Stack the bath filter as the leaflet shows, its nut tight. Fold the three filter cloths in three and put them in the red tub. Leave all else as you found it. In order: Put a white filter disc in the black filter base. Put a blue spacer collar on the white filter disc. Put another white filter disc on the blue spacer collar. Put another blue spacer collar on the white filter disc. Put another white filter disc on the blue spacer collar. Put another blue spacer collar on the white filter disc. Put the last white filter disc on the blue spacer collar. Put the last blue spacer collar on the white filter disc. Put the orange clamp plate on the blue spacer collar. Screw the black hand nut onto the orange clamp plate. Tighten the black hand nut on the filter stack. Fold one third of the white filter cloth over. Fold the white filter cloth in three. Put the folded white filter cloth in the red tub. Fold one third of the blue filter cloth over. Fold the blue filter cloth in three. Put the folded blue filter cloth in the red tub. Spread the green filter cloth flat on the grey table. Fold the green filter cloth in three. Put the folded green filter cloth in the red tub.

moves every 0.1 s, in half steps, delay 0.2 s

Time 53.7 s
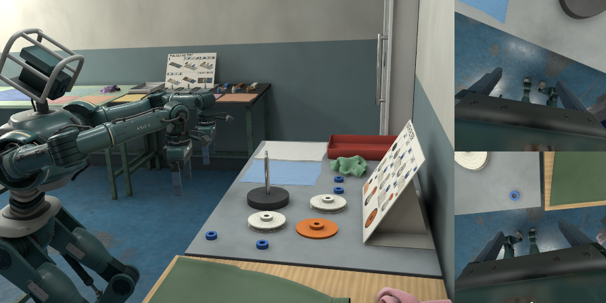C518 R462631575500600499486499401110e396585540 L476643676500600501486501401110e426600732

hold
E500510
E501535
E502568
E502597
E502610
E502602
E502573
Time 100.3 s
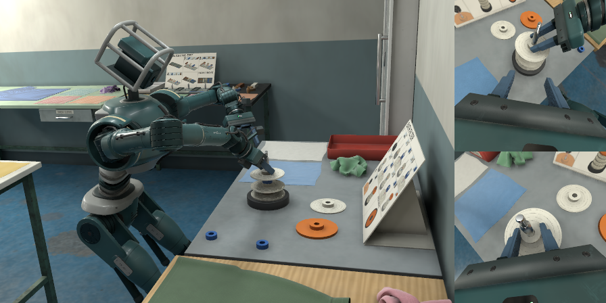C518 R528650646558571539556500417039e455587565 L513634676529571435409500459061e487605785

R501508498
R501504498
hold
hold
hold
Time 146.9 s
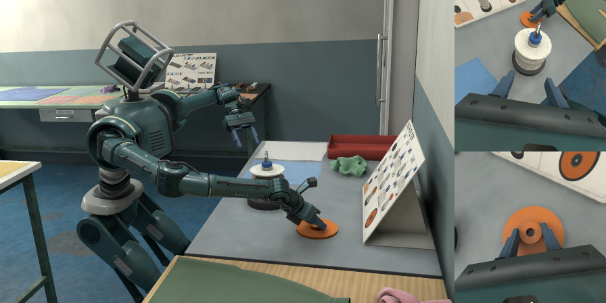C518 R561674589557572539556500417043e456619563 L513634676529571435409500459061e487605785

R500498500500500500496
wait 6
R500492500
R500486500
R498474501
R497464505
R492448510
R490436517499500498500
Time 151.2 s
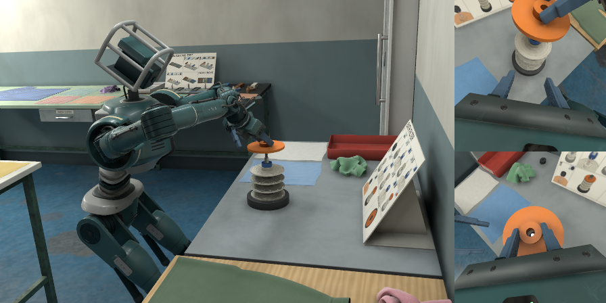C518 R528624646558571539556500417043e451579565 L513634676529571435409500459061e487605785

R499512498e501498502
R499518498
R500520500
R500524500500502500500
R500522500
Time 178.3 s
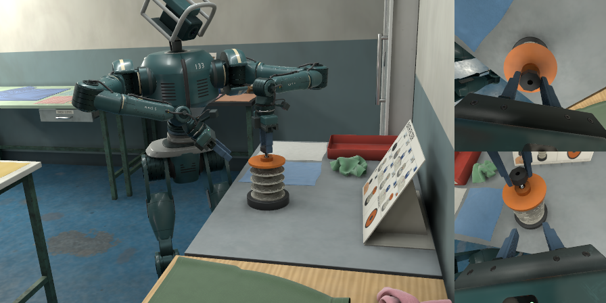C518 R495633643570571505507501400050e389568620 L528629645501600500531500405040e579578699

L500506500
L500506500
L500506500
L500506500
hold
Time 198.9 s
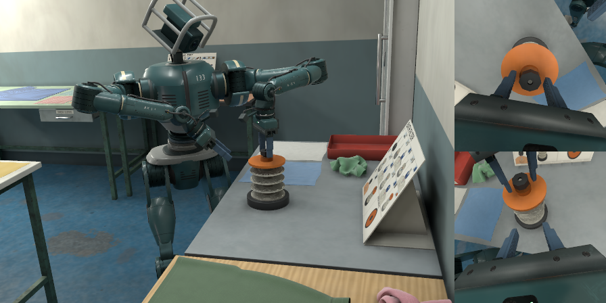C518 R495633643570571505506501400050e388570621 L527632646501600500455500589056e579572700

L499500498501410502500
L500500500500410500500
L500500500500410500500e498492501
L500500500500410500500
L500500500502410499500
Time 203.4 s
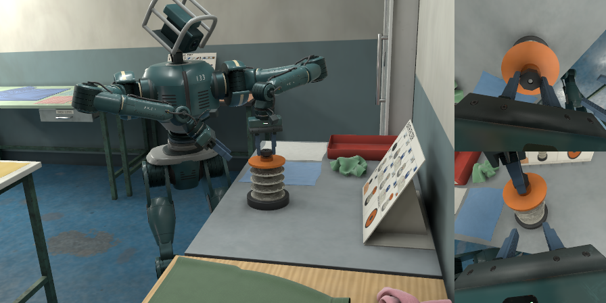C518 R495633643570571505506500400050e388570621 L527632646501600501400501509040e578571699

L497500495499586503500
L498500497499586503500e502504503
L498500497499588503500
L496500498499586503500
L495500496499586503500e499500498
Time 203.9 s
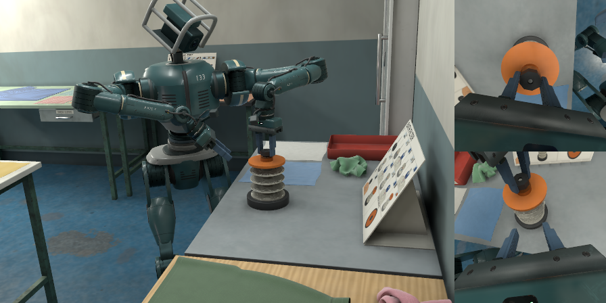C518 R495633643570571505506500400050e388570621 L528632646502600500436501576040e579572699

L495500496499588503500
L496500498499586503500
L496500498499586503500
L496500498501588502500
L494500499501588502500e498498497
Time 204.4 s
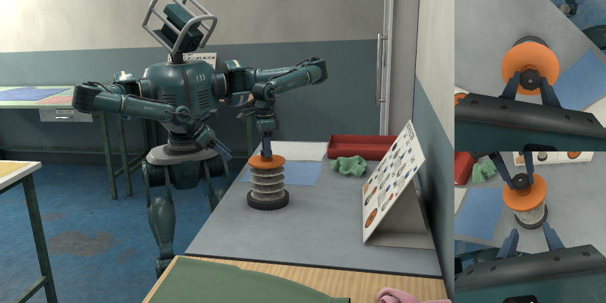C518 R495633643570571505506500400050e388570621 L528632646501600500506500600040e579573700

L494500499501588502500
L496500500501586502500
L496500500501588502500
L496500500501588502500
L496500500501588502500e499498498
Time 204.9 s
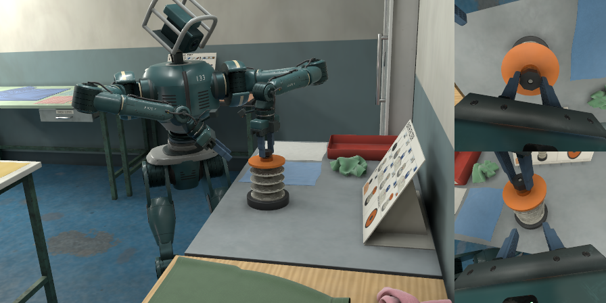C518 R495633643570571505506500400050e388570621 L527632645501600500574499567040e579574700

L496500500501586502500
L498500501500586500500
L498500501500588500500
L498500501500584500500
L498500501500568500500
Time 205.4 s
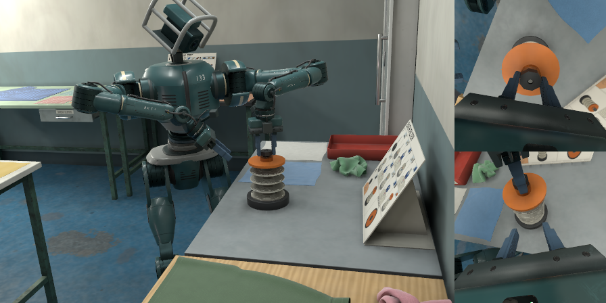C518 R495633643570571505506500400050e388570621 L527632645501600500600499496040e579575699

L498500501500550500500e500496500
L498500501500528500500
hold
hold
hold
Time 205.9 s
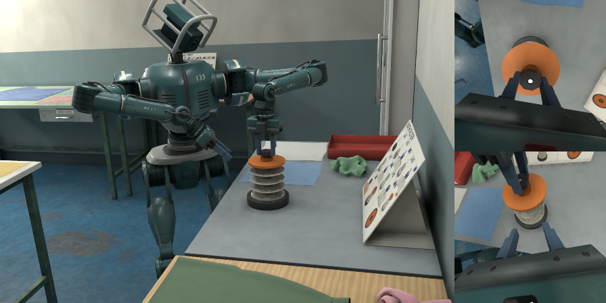C518 R495633643570571505506500400050e388570621 L527632645501600500591500459040e579575699

L500500500500500500516
hold
hold
hold
hold
hold
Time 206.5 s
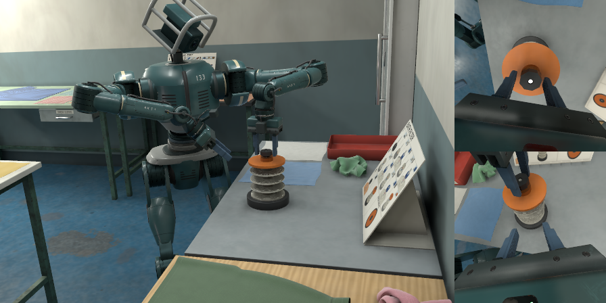C518 R495633643570571505506500400050e388570621 L527632645501600500591500459056e579575699

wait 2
R501508502500500500496 L500500500500478500500
R504520502 L500500500500452500500
R506538501500500500496 L500500500500424500500
R510550501 L500500500500404500500e501496502
R511560502 L500502500501394502500
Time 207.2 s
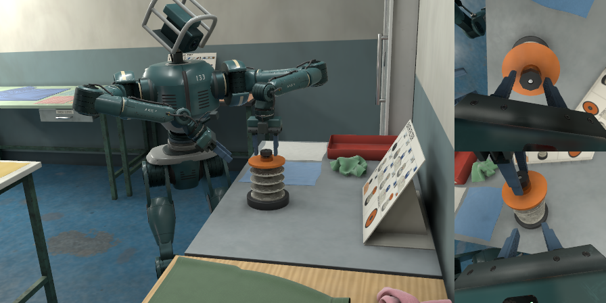C518 R496637644570571505506500400042e389573621 L527632645501600500599499489056e579575699

R511564502 L500500500501390502500
R512564500 L500500500502390499500e499494498
R513560501 L500500500502392499500
R515552502 L500500500500392500500
R518544503 L500500500500390500500e498490501
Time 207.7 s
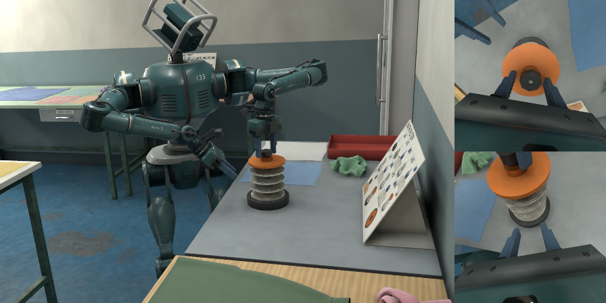C518 R499653644570571505507501400042e393587620 L527632645501600500566499575056e579574699

R521534503 L500500500500390500500
R523528502 L500500500500392500500
R524524501 L498500501501392502500
R524524501 L500500500503390501500e499494498
R523524502 L500500500503392501500
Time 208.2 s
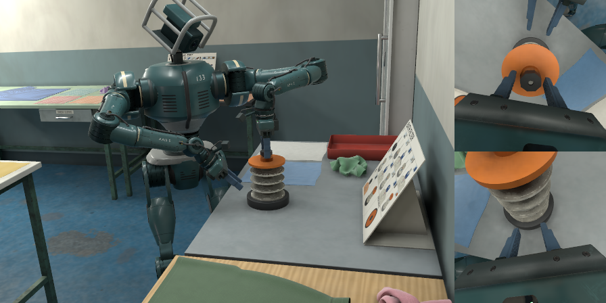C518 R504662645570571505507500400042e399595620 L527633645500600500474500596056e579573699

R522522500 L500500500500390500500
R515516502 L500500500500392500500e497492499
R510510501 L500500500500392500500
L500500500500392500500
R503502501 L500500500500392500500
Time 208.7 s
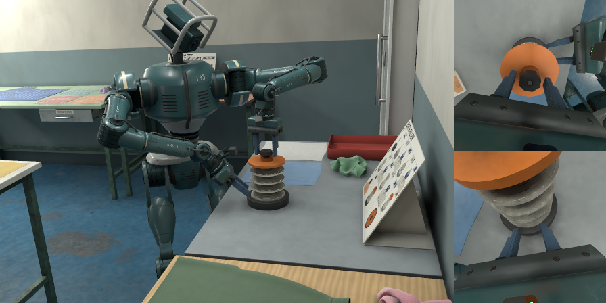C518 R509667645570571505507500400042e404599621 L527633645500600500405500532056e578571699

L500500500501392502500e497490499
R500500500 L500500500503390501500
L500498500502390499500
L500500500500392500500
L500500500500390500500
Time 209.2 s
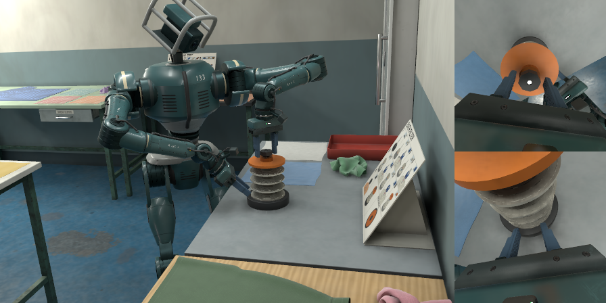C518 R509667645570571505507500400042e404599621 L527632645501600501421501439056e578570699

L500500500500390500500e497490499
L500500500500390500500
L500500500500396500500
L500500500500414500500
L500500500500438500500
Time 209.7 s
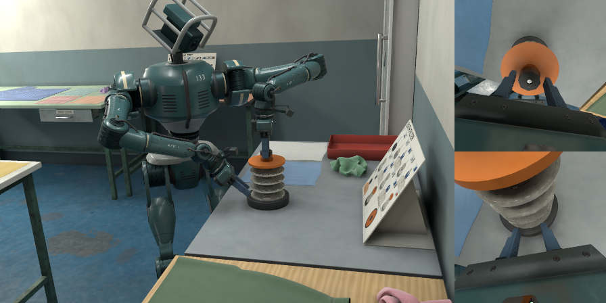C518 R509667645570571505507500400042e404599621 L527632645501600500507500400056e578568700

L498500501500464500500
hold
L500500500
hold
hold
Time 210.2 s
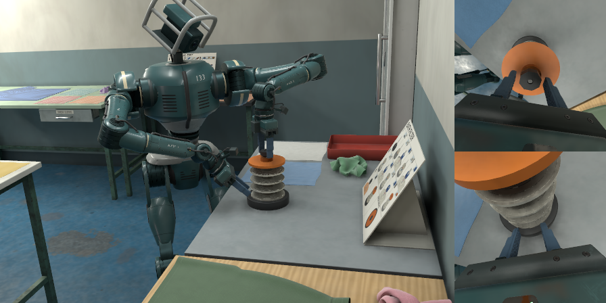C518 R509667645570571505507500400042e404599621 L527632645501600500535500406056e578568699

R502502499
R504504500 L500500500500500500460
R506506501 L500500500500500500460
R508508502 L500498500500500500460
R508510502 L500498500500500500460
R507510500 L502498499500500500490
R504510500 L502498499500500500490
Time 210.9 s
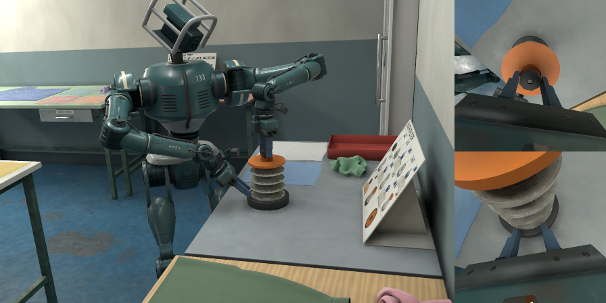C518 R511669645570571505507500400042e406601622 L527633645501600500535500406041e578568699

R503510498 L500498500500500500490
R503512498
hold
R503514498
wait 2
L502498499500516500500e497490499
L502498499500536500500
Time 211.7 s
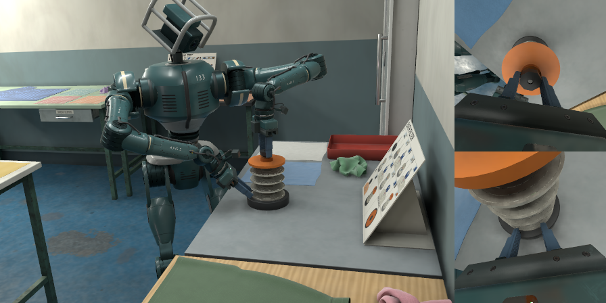C518 R511669646571571505507500400042e406601622 L527633645501600500535500406040e578569699

L502498499500558500500
L502498499500574500500
L502498499500582500500
L501498497500582500500
L501500497500582500500e499498498
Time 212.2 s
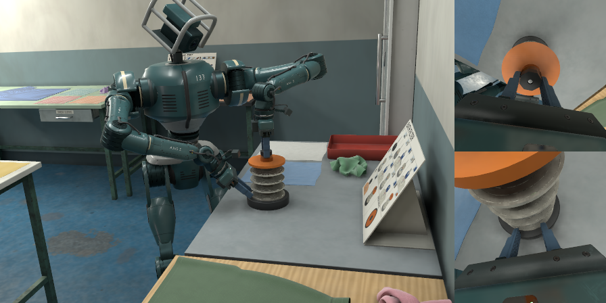C518 R511669646571571505507500400042e406601622 L527633646501600500491500400040e578569699

L501500497498584501500
L501500497498584501500
L501500497498584501500
L500500496498582501500
L500500496498582501500e500500500
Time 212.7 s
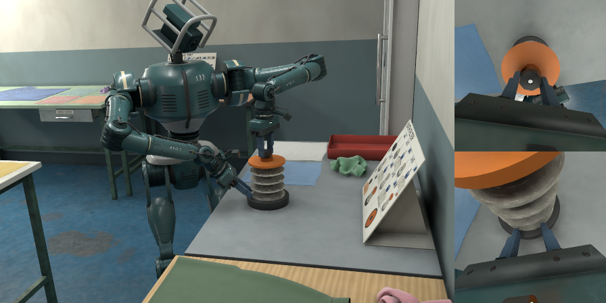C518 R511669646571571505507500400042e406601622 L527633646501600501426501433040e578570699

L500500496498584501500
L500500496498584501500
L500500496498584501500
L500500496498582501500
L498500497498582501500e500500500
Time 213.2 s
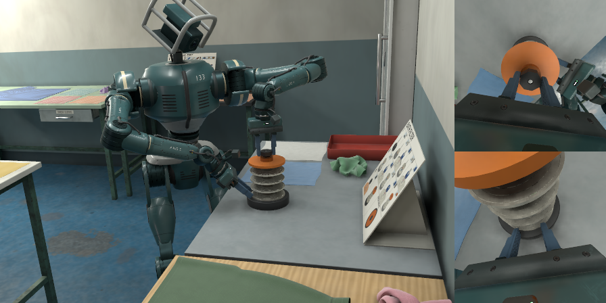C518 R511669646571571505507500400042e406601622 L527633646501600501400501502040e578571699

L497500495499582503500
L497500495499584503500
L497500495499584503500
L496500498499582503500e501502502
L496500498499584503500
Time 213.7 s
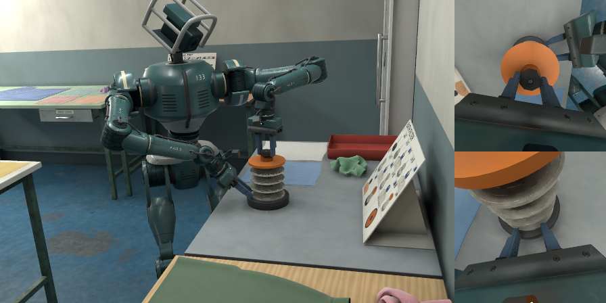C518 R511669646571571505507500400042e406601622 L527633646501600500428501569040e579572699

L496500498499584503500
L496500498499582503500e500502500
L496500498499582503500
L496500498499584503500
L494500499499584503500
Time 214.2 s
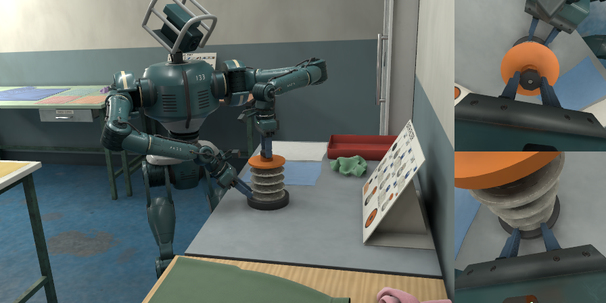C518 R511669646571571505507500400042e406601622 L528633646501600500493500600040e579573699

L494500499501580502500e498496497
L494500499501566502500
L496500500501550502500
L496500500501528502500
hold
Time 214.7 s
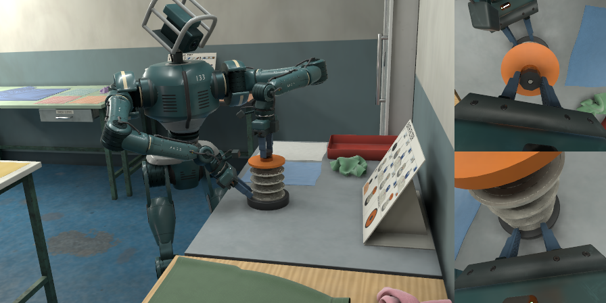C518 R511669646571571505507500400042e406601622 L527633645501600500557499582040e579573699

hold
L496500500501508502500
L496500500501520502500
L496500500501532502500
L496500500501540502500
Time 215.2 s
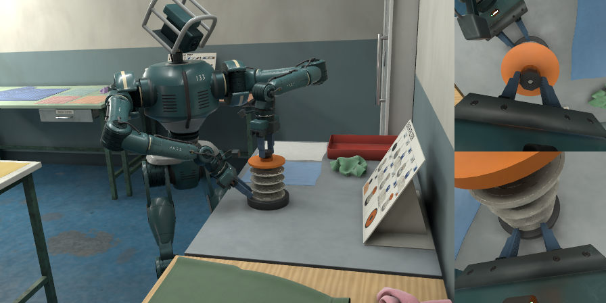C518 R511669646571571505507500400042e406601622 L527633645501600500565499576040e579573699

L496500500501544502500
L497500499501544502500
L498500501501544502500
L497500502501546502500
L497500502501546502500e501496502
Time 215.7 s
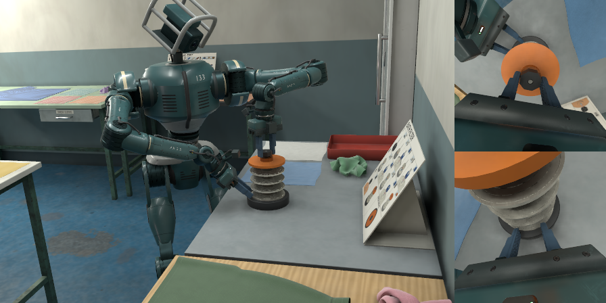C518 R511669646571571505507500400042e406601622 L527633645501600500589499546040e579575699

L497500502501546502500
L498500501501546502500
L498500501501544502500
L498500501501544502500
L498500501501544502500
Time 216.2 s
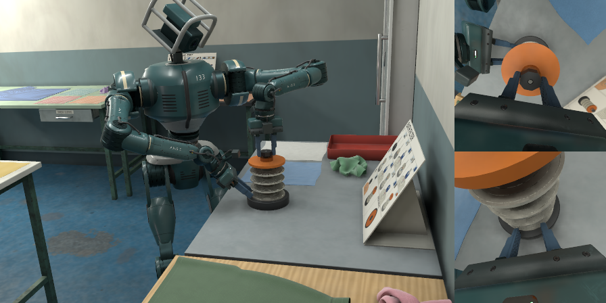C518 R511669646571571505507500400042e406601622 L527633645501600500600499506040e579575699

L498500501501546502500
L498500501501544502500e501498502
L498500501501536502500
L498500501500526500500
L498500501500514500500
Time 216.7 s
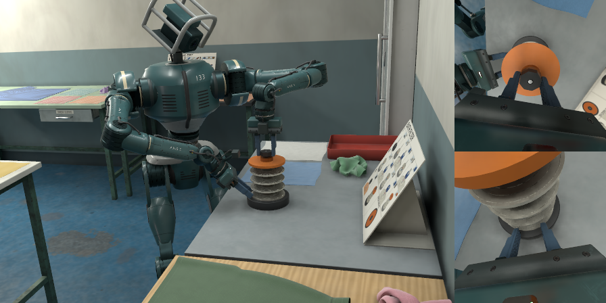C518 R511669646571571505507500400042e406601622 L527633645501600500594499467040e579575699

hold
hold
L498500501501500502516
hold
L500500500
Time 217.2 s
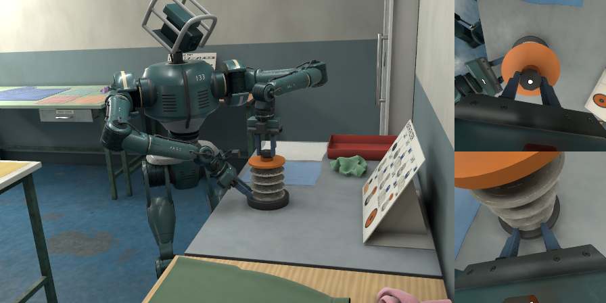C518 R511669646571571505507500400042e406601622 L527633645501600500591499459040e579575699

hold
L502502499500496500500
L502502499500478500500
L502502499500454500500
L503502501500426500500e498492501
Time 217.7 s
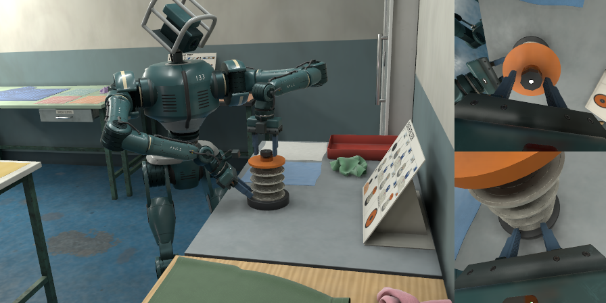C518 R511669646571571505507500400042e406601622 L527633645500600500592500461056e579575699

L503500501502404499500
L502500499502392499500
L501502497500392500500
L502502499500392500500e501496502
L502500499501390502500
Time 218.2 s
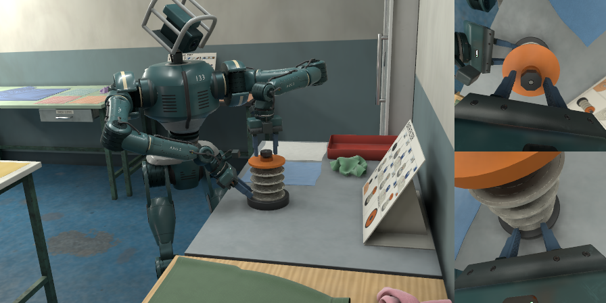C518 R511669646571571505507500400042e406601622 L527633646501600500593499536056e579574699

L502500499501392502500
L502502499500390500500e497492499
L502502499500390500500
L502502499500392500500
R503514498499502503500 L502502499501392502500
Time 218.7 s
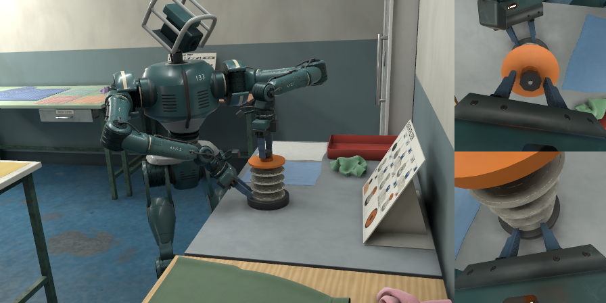C518 R511669646571571505507500400042e406602622 L527633645501600500522500598056e579573699

L502502499503390501500e499492498
L502500499503392501500
L502500499500392500500
L502502499500392500500e498492501
L502502499500390500500
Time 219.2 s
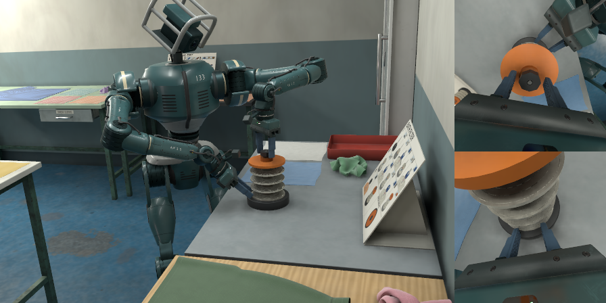C518 R511669646570571505507500400042e406601622 L527632645501600500431500573056e579572699

L502500499501390502500
L500500500501396502500
L502502499500412500500
L502502499500436500500e500494500
L502502499500466500500
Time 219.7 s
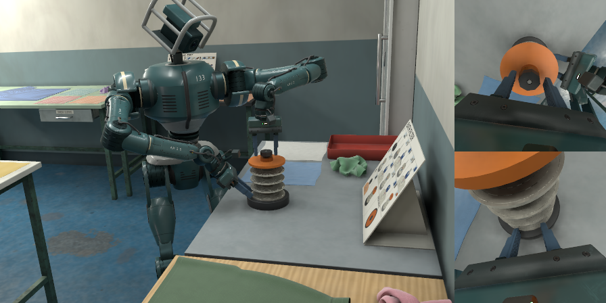C518 R511669646570571505507500400042e406602622 L527633646500600500401500486056e578571700

L502500499501488502500
hold
L502502499500500500460
L502502499500500500460
L502502499500500500460
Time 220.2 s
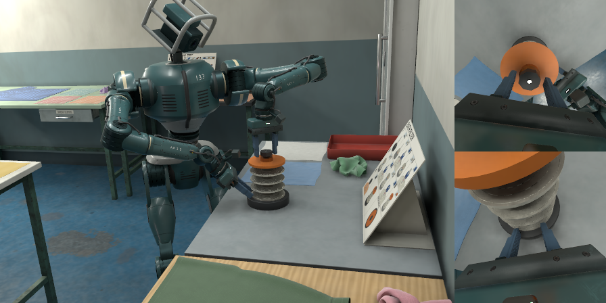C518 R511669646570571505507500400042e406601622 L527633645500600500406500465056e578570700

L502500499500500500460
L498500497500500500490
L499500498500500500490
L499500498500500500490
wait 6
L498500497500510500500
L498500497500522500500
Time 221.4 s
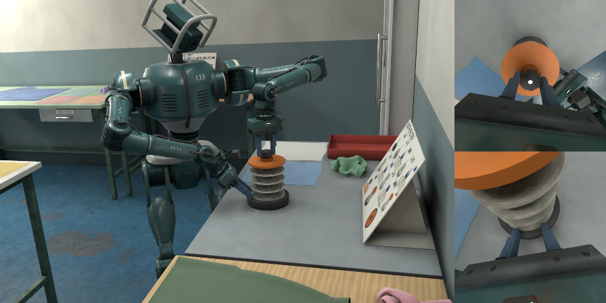C518 R511669646570571505507500400042e406601622 L527633646501600500407501464040e578570700

L498500497500536500500
L499500498500544500500
L499500498500548500500
L498500497500548500500
L498500497500540500500
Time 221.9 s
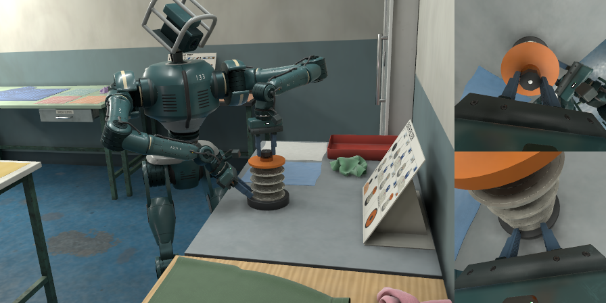C518 R511669646570571505507500400042e406601622 L527633646501600500401501490040e579571700

L498500497500530500500e499496498
L498500497500516500500
hold
hold
L498500497500512500500
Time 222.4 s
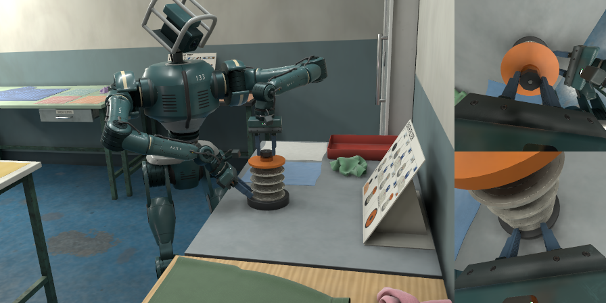C518 R511669646570571505507500400042e406601622 L527633646501600500401501515040e579571699

L498500497500522500500
L498500497498534501500
L498500497498544501500
L498500497500548500500
L498500497498548501500
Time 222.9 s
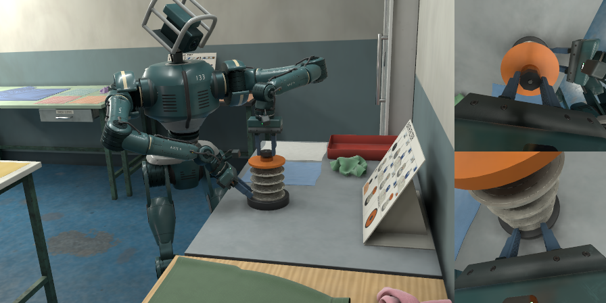C518 R511669646570571505507500400042e406601622 L527633646501600500405501533040e579572699

L496500498498540501500e501498502
L496500498498530501500
L496500498498518501500
hold
hold
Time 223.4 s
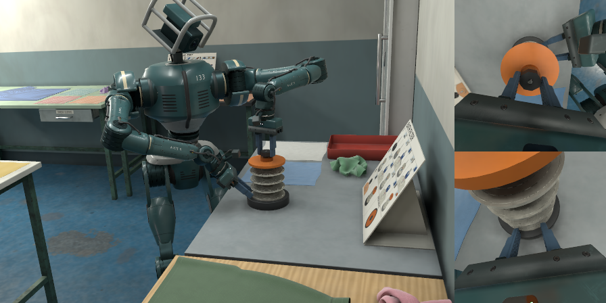C518 R511669646570571505507500400042e406601622 L527633646501600500422500562040e579572699

L496500498498510501500
L496500498498522501500
L496500498498534501500
L496500498498544501500
L496500498498548501500
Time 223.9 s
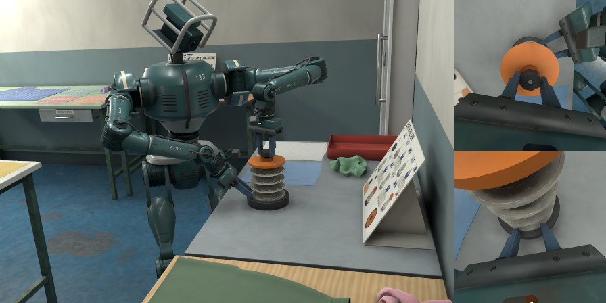C518 R511669646570571505507500400042e406601622 L527633646501600500427500568040e579572699

L496500498498548501500e501498502
L496500498498540501500
L496500498498530501500
L496500498498518501500
hold
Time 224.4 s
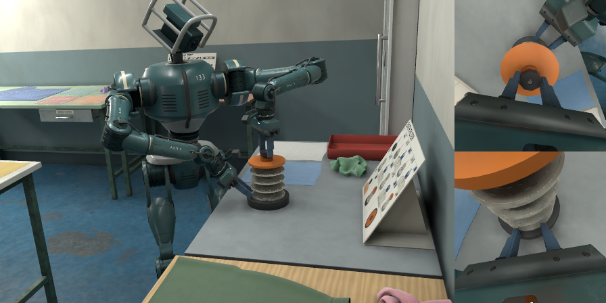C518 R511669646570571505507500400042e406601622 L527633646501600500460500592040e579572699

hold
L496500498498510501500
L496500498498522501500
L496500498498536501500
L496500498498544501500
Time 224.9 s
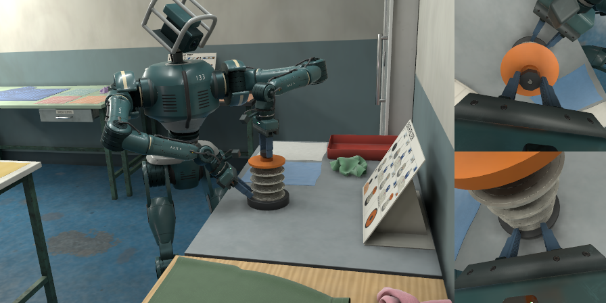C518 R511669646570571505507500400042e406601622 L527633646501600500468500595040e579573699

L497500499498548501500
L497500499498548501500e498494501
L496500498498540501500
L496500498498530501500
L497500499499518503500
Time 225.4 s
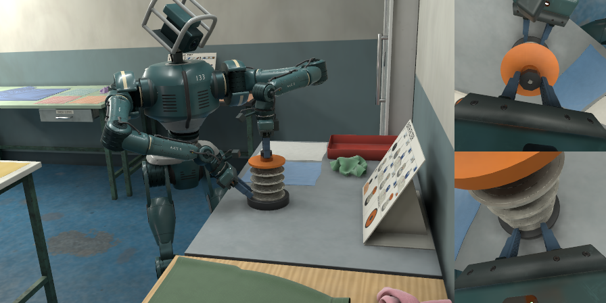C518 R511669646570571505507500400042e406602622 L527633646501600500506499600040e579572699

hold
hold
L497500499498510501500
L497500499498522501500
L497500499498534501500
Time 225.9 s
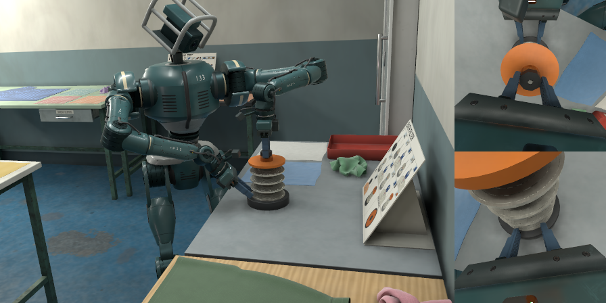C518 R511669645570571505507500400042e406602622 L527633645501600501516499599040e579573699

L497500499498544501500
L497500499498550501500
L497500499499548503500
L497500499499540503500
L497500499498530501500
